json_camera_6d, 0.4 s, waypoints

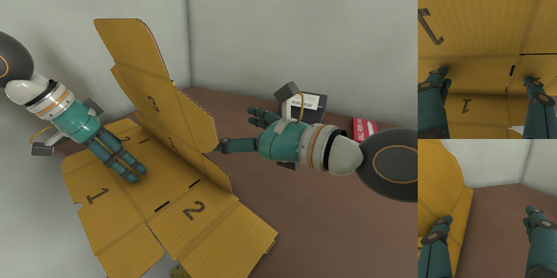R 43 -21 353, -63 -19 76, 75 -41 52, 126, tips 0 -73 146, 12 74 147, -12 74 147. L -188 35 397, 38 59 71, -61 -41 67, 126, tips 0 76 145, 12 -76 146, -12 -74 147. Base. Head 13 34. Camera 1049, 0 -83 -56
{"right": {"position": [0.043, -0.021, 0.353], "rotation": [-0.205, -0.893, -0.400, 0.752, -0.405, 0.519], "gripper": 0.126, "thumb": [0.000, -0.073, 0.146], "index": [0.012, 0.074, 0.147], "middle": [-0.012, 0.074, 0.147]}, "left": {"position": [-0.188, 0.035, 0.397], "rotation": [-0.693, 0.691, -0.207, -0.614, -0.415, 0.671], "gripper": 0.126, "thumb": [0.000, 0.076, 0.145], "index": [0.012, -0.076, 0.146], "middle": [-0.012, -0.074, 0.147]}, "base": [0.000, 0.000, 0.000], "head": [0.228, 0.592]}

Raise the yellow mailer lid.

{"right": {"position": [0.013, 0.011, 0.342], "rotation": [-0.223, -0.901, -0.373, 0.751, -0.403, 0.524], "gripper": 0.126, "thumb": [0.000, -0.080, 0.144], "index": [0.012, 0.074, 0.147], "middle": [-0.012, 0.074, 0.146]}, "left": {"position": [-0.189, 0.048, 0.403], "rotation": [-0.692, 0.687, -0.220, -0.615, -0.402, 0.678], "gripper": 0.118, "thumb": [0.000, 0.071, 0.147], "index": [0.012, -0.065, 0.150], "middle": [-0.012, -0.073, 0.147]}, "base": [0.000, 0.000, 0.000], "head": [0.227, 0.592]}
